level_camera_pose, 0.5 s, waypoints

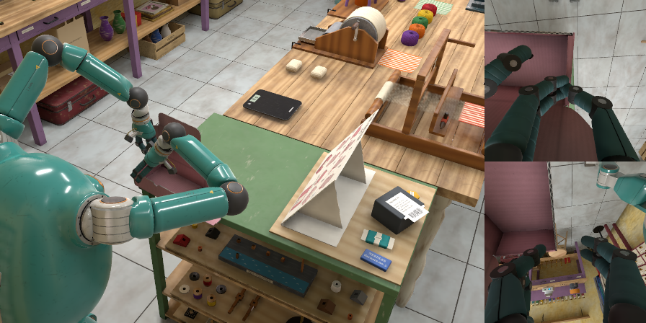R -308 1106 1282, -51 84 19, -49 -10 -86, 53, tips 0 -39 145, 12 32 147, -12 32 147. L -308 1113 1387, 6 100 0, -81 5 58, 0, tips 0 1 143, 12 -3 146, -12 -3 145. Base. Camera 2057, 1 63 77, 100 -2 0
R423776570449584519451490414053t500500500i500500500m500500500 L423778597506600500419505558000t500500500i500500500m500500500 B500500500

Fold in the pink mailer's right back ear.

R437773566462590520475511404047t500505500i500499500m500499500 L425776595507600502438503578000t500487493i500512494m500512494
